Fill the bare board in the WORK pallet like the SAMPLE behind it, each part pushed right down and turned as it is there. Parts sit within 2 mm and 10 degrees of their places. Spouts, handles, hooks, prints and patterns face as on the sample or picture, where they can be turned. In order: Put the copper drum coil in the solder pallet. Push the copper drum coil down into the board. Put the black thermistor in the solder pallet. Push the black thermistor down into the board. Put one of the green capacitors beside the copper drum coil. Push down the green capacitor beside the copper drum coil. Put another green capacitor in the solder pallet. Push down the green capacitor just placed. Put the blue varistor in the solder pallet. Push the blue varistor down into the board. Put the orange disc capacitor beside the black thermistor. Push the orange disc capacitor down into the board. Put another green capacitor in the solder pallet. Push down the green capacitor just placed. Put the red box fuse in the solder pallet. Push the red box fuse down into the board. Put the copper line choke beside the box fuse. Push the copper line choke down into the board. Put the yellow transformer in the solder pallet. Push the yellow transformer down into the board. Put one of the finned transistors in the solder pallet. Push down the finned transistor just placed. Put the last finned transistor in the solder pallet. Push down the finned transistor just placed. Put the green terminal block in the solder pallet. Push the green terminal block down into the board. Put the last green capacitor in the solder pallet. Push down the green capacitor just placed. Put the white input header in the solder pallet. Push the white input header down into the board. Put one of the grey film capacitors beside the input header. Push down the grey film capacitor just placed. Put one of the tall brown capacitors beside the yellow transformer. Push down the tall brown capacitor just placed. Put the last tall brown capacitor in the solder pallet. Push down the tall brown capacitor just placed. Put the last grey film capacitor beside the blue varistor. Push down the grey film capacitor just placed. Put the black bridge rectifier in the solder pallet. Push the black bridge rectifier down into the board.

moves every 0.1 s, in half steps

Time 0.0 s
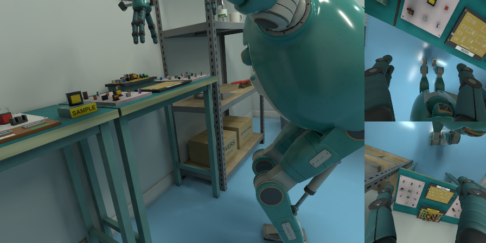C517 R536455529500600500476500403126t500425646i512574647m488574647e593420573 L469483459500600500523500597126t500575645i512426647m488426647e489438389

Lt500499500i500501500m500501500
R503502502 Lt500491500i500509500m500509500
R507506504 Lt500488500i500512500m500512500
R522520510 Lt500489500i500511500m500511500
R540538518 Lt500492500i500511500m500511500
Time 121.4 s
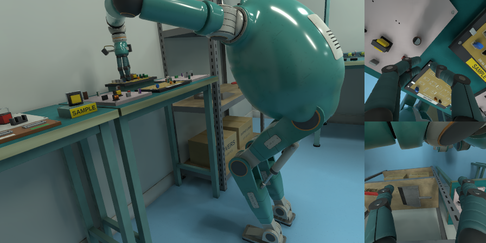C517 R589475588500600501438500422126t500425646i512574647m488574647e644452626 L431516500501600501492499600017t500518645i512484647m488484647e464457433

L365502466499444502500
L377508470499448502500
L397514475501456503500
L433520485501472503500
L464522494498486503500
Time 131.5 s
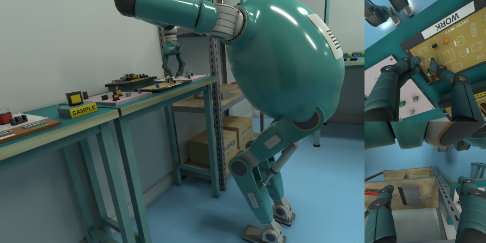C517 R589475588500600501438500422126t500425646i512574647m488574647e644452626 L485521531499600500408499460019t500518645i512482647m488482647e458451462

L500510500
L498510499
L497510496
L497512496
L497512496
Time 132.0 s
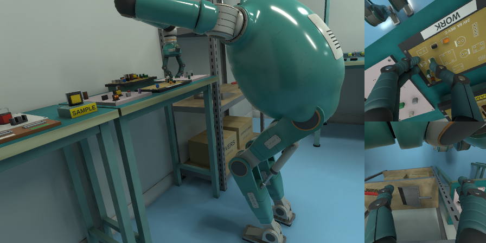C517 R589475588500600501438500422126t500425646i512574647m488574647e644452626 L485522531499600501408499460017t500517644i512482647m488482647e458452462

Lt500503501
hold
Lt500504502
Lt500505503
L501508498t500505502m500501500
L499498497t500500501i500503499m500504499
L495488493t500496499i500506498m500506498
L479480479501498498500t500494498i500506498m500506498
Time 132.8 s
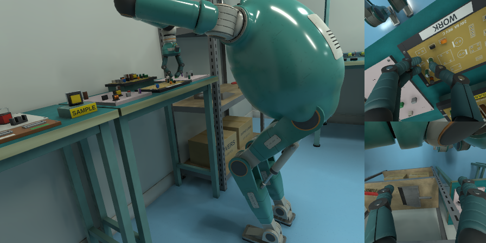C517 R589475588500600500438500422126t500425646i512574647m488574647e644452626 L484521530499600500408499460012t500515644i512486646m488486646e458452461

L461480462500496500500t500501501i500499501m500499501
L437488437500494500500m500497501
L416494417500494500500
L402498404500494500500
L401500402500492500500t500501500
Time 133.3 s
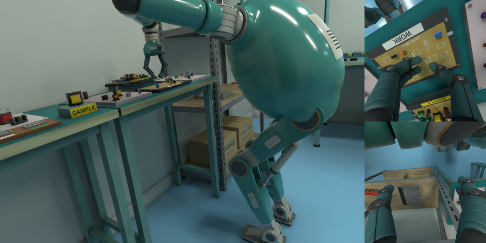C517 R589475588500600500438500422126t500425646i512574647m488574647e644452626 L466519512499600501410500456015t500517646i512484647m488484646e463454437

L400500401499492502500
L400500403499492502500
L411504414497494501500
L425510429497496501500
L451516452499496502500
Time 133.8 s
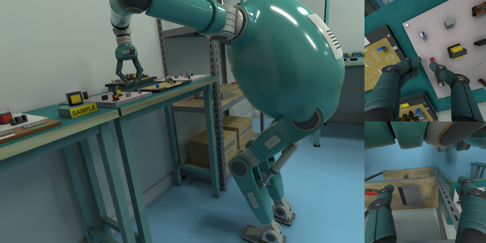C517 R589475588500600500438500422126t500425646i512574647m488574647e644452626 L440520486499600500413499450016t500517646i512484647m488484646e472456420

L472518476
L490516492
L498514499
hold
hold
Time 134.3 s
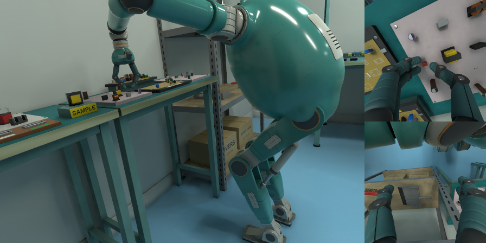C517 R589475588500600501438500422126t500425646i512574647m488574647e644452626 L438523484499600500414499449016t500517646i512484647m488484646e473457419

hold
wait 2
L500506500
L500512500500502500500
L500516500
L500516500
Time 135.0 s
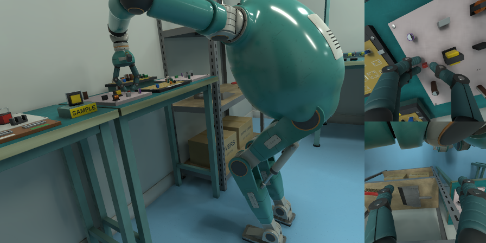C517 R589475588500600501438500422126t500425646i512574647m488574647e644452626 L438526484499600500413499450016t500517646i512484647m488484646e473457419

L500514500
L500510500
L502506501
hold
Li500499500
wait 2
Lt500495500m500507499
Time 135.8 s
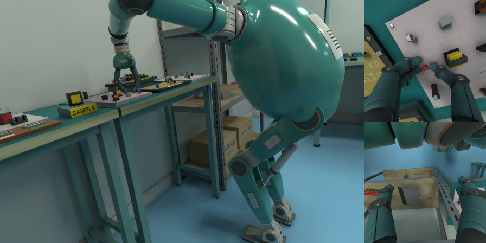C517 R589475588500600501438500422126t500425646i512574647m488574647e644452626 L438528484499600500413499450016t500517646i512484646m488484646e472457419

hold
Lm500507499
Lm500507498
Lt500497499m500508498
Lt500496499m500508498
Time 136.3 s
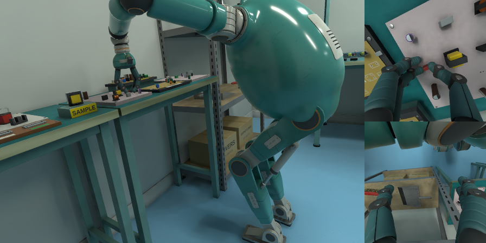C517 R589475588500600501438500422126t500425646i512574647m488574647e644452626 L438528485499600500413499450009t500514646i512484647m488491646e472457419

Lt500495499m500508497
Lt500494498m500509496
Lt500493497m500510495
Lt500492497
hold
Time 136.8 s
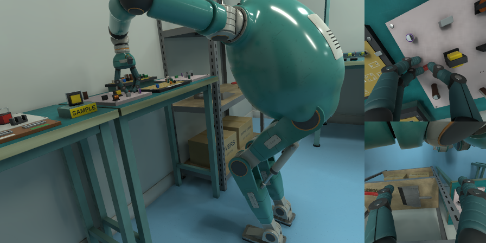C517 R589475588500600501438500422126t500425646i512574647m488574647e644452626 L438528485499600500413499450008t500513646i512484647m488492646e472457419

hold
L500492500
L499484502
L502476505
L508476514500502500500
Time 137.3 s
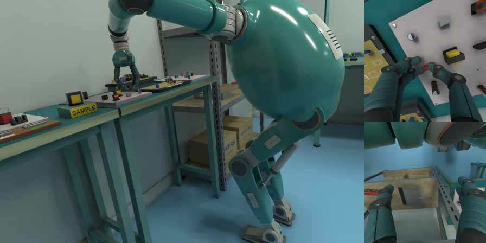C517 R589475588500600501438500422126t500425646i512574647m488574647e644452626 L438525485499600500413499450008t500513646i512484647m488491646e472457419

L523482536500504500500
L538490560500506500500
L548496579500510500500
L552500588500510500500
L550502583501508498500
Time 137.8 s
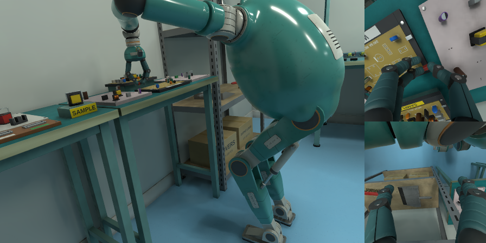C517 R589475588500600501438500422126t500425646i512574647m488574647e644452626 L448522502498600500410499456008t500513646i512484647m488491646e466457429

L542502569501508498500e473498556
L528504545e483498539
L514506524500502500500e491498525
L505506507
L501504503
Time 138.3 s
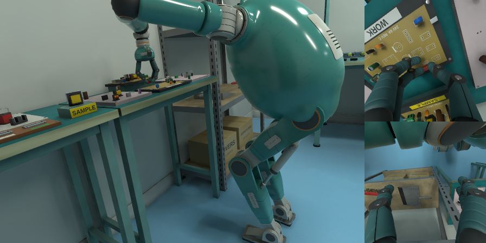C517 R589475588500600501438500422126t500425646i512574647m488574647e644452626 L455523513499600500409499459008t500513646i512484647m488491646e461457439

hold
hold
hold
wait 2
L498508499500502500500
L498512499
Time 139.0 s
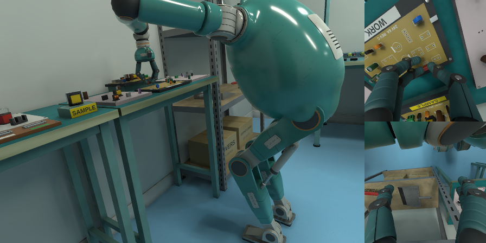C517 R589475588500600501438500422126t500425646i512574647m488574647e644452626 L455524513499600500408499460008t500513646i512484647m488491646e461457439

hold
L501504498
hold
hold
hold
L500500500503500499500
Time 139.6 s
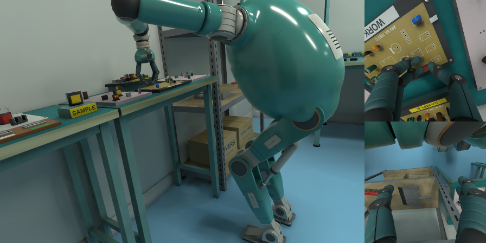C517 R589475588500600501438500422126t500425646i512574647m488574647e644452626 L455525512499600500408499460008t500513646i512484647m488491646e461458438

hold
hold
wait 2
L500502500
L500506500
L500508500
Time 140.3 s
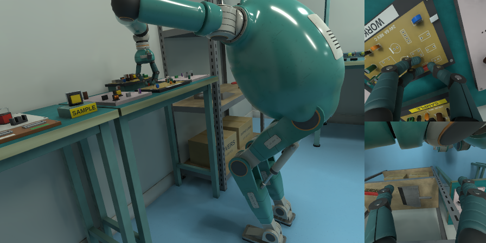C517 R589475588500600501438500422126t500425646i512574647m488574647e644452626 L455526512499600501408500460008t500513646i512484647m488491646e461458438

L500506500500498500500
L500504500500492500500
L500502500500488500500
L500500500500492500500
hold
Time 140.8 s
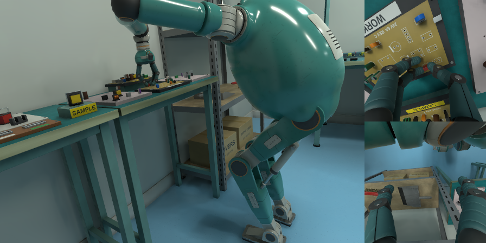C517 R589475588500600501438500422126t500425646i512574647m488574647e644452626 L455526513499600501411500455008t500513646i512484647m488491646e461458438

hold
Lt500499500m500502499
Lt500499500m500501500
Lt500501500i500498500m500499500
L500502500t500503500i500497500m500498500
Lt500504500i500495500m500497500
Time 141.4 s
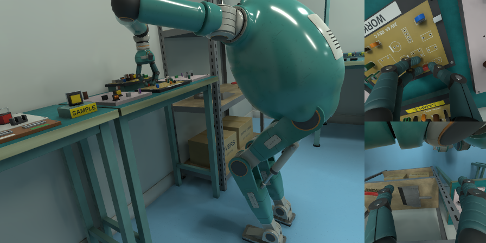C517 R589475588500600501438500422126t500425646i512574647m488574647e644452626 L455526513499600501411500455012t500514646i512482647m488489646e461458438

Li500498500
Lt500503500i500502500m500496500
Lt500502499i500503500m500496500
hold
Lm500497500
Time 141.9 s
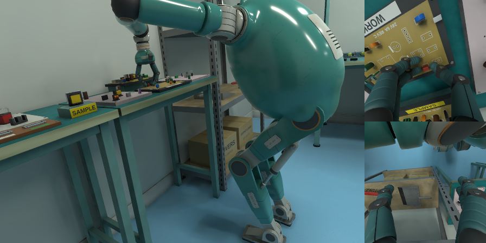C517 R589475588500600501438500422126t500425646i512574647m488574647e644452626 L455527513499600501411500455018t500519646i512482647m488484646e461458438

L500496500
L500492500
L502486501
L503480502
L506480506500504500500
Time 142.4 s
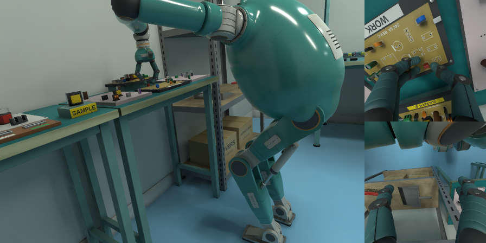C517 R589475588500600501438500422126t500425646i512574647m488574647e644452626 L455524513499600501411500455019t500519645i512483647m488483646e462458438

L511486513499508502500
L515494515497508501500
L512502511
L506506506500502500500
L501506503500502500500
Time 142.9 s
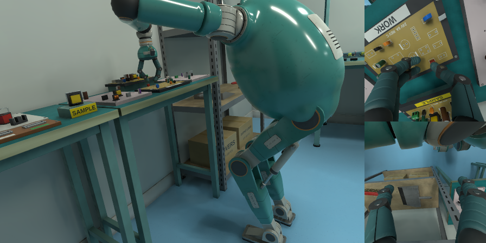C517 R589475588500600501438500422126t500425646i512574647m488574647e644452626 L458523515499600500409499459019t500519645i512483647m488483646e461457441

L500506500
L500510500
L500510500
L500510500
L498512499m500500501
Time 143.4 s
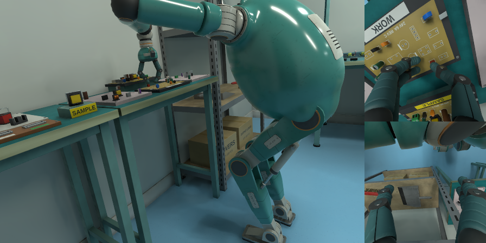C517 R589475588500600501438500422126t500425646i512574647m488574647e644452626 L458524516498600500408499460018t500518645i512483647m488483646e460458441

L498512499
L498512499t500501501
Lt500502502
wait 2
L501498498t500509502i500495500m500496499
L498486495t500510502
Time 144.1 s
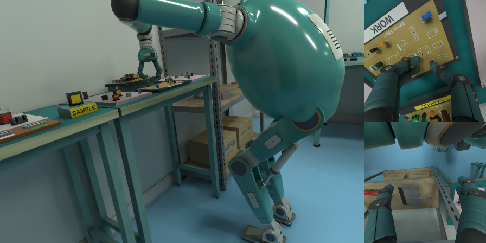C517 R589476588500600500438500422126t500425646i512574647m488574647e644452626 L457524515498600500408498460023t500521646i512481647m488481646e460458441

L490476474501498498500t500509501i500496500m500496500
L482474446501494498500t500501500
L470482410500490500500t500498499
L457490380500488500500
L450496364500486500500
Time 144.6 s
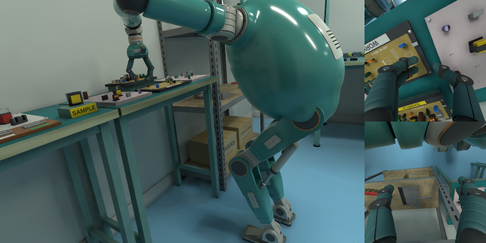C517 R589475588500600500438500422126t500425646i512574647m488574647e644452626 L451519497499600501411499454028t500524646i512478647m488478647e469457424

L451500363498486499500
L450500360498486499500
L450500364499486502500e567502437
L456500377499488502500
L463500397500490500500
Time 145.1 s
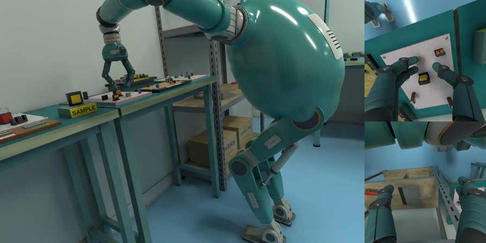C517 R589475588500600501438500422126t500425646i512574647m488574647e644452626 L437519457499600501418500442028t500523645i512478647m488478647e488456404

L475504429
L487506465497496501500
L495506488
L497506498
L500504500500500500500
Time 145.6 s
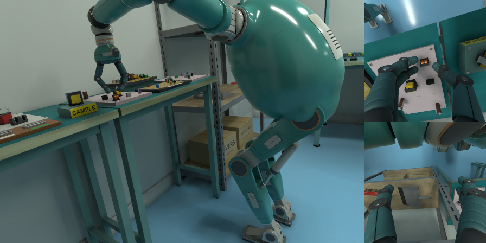C517 R589475588500600501438500422126t500425646i512574647m488574647e644452626 L434521450499600500420499440028t500523645i512478647m488478647e491456402

hold
hold
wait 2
L499506502
L498514503
L499520502
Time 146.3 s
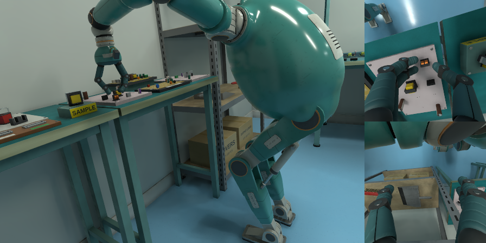C517 R589475588500600501438500422126t500425646i512574647m488574647e644452626 L434522450499600500420499440028t500523645i512478647m488478647e491456402

L500522500
L500518500
L500512500
L499506502
hold
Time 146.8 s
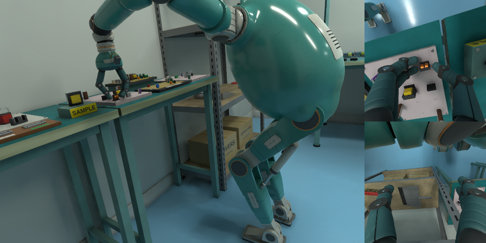C517 R589475588500600501438500422126t500425646i512574647m488574647e644452626 L434526451499600500420499440028t500523645i512478647m488478647e490456403

hold
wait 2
Lt500494500m500505501
hold
Lm500506500
Lm500507499
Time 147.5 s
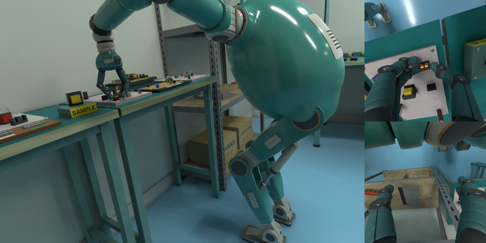C517 R589475588500600501438500422126t500425646i512574647m488574647e644452626 L434526451499600500420499440021t500518645i512478647m488482648e490456403

Lm500508499
Lt500498500m500508499
Lt500497500m500508498
Lt500495499m500510497
Lt500494498m500511496
Lt500492497
hold
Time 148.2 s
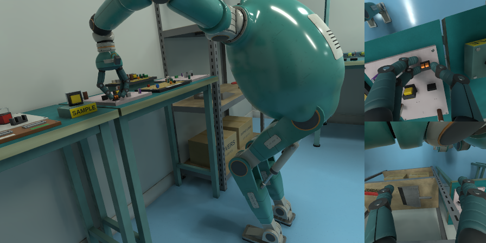C517 R589475588500600501438500422126t500425646i512574647m488574647e644452626 L434526451499600500420499440019t500518646i512478647m488486648e490456403

hold
L500490500
L500480500
L503468506
L509462517
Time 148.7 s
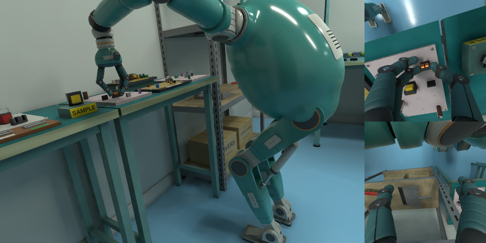C517 R589475588500600501438500422126t500425646i512574647m488574647e644452626 L434522451499600500420499440019t500518646i512478647m488486648e491455402

L521466544
L534476574500502500500
L545488596501504498500
L550498608504504497500
L552502612
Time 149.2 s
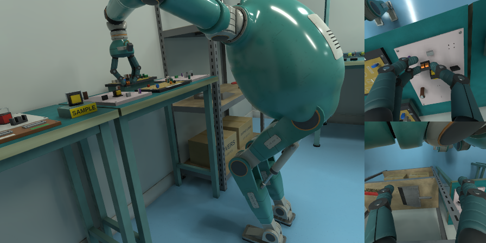C517 R589475588500600501438500422126t500425646i512574647m488574647e644452626 L444517471499600501419500442019t500518646i512478647m488486648e484455408

L553500614503504499500
L554500613503504499500
L552502612504504497500e441502573
L548506600e448496577
L539510586503502499500
